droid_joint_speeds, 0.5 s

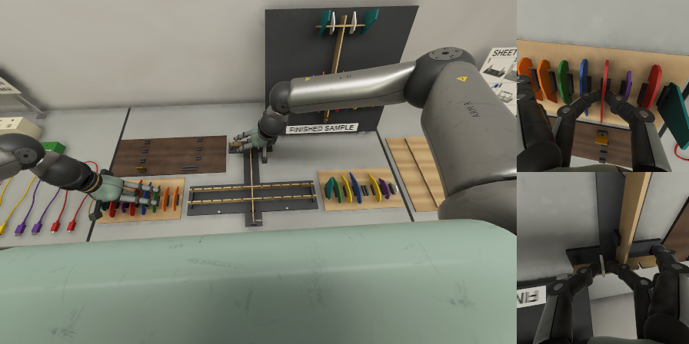R joints 83 22 -109 99 -55 -26 70, 554 -30 47, 34 15 -93, -5 99 14, 8, tips 0 -14 144, 23 78 145, 0 12 147, -23 87 141. L joints 85 85 -114 115 -60 -5 27, 357 419 38, 1 -14 -99, 0 99 -14, 0, tips 0 9 145, 23 -99 132, 0 -6 146, -23 -97 134. Torso joints 742. Base. Camera 117 -1 682, 45 -3 -89, -6 -100 0

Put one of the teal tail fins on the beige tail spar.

[0.10, 0.29, 0.05, 0.34, -0.16, 0.12, 0.09, 0.91, 0.000, 0.000, 0.000, 0.000, 0.043, -0.027, 0.000, 0.000, 0.000, 0.000, 0.026, -0.022, 0.32, -0.18, -0.10, 0.39, -0.19, -0.06, 0.58, 1.00, 0.000, -0.006, -0.004, 0.000, 0.016, 0.012, 0.000, 0.009, -0.006, 0.000, 0.018, 0.014, 0.000, 0.000, 0.000, 0.000]
